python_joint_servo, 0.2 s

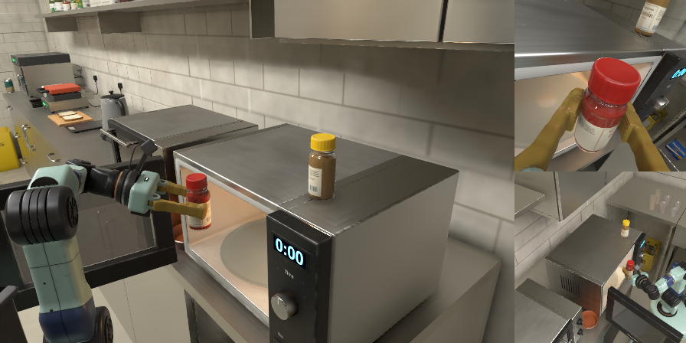R joints -20 -10 116 -71 96 -71, 272 -146 1148, 14 -95 -29, -99 -14 -1, 38. Torso joints 658. Camera -350 -340 1468, 92 12 -37, 12 -99 -3
arm.servo_j([-0.350, -0.178, 2.026, -1.232, 1.683, -1.239])
arm.gripper.move(0.038)
torso.move(0.658)

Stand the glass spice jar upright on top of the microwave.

arm.servo_j([-0.339, -0.160, 1.749, -1.276, 1.796, -1.480])
arm.gripper.move(0.001)
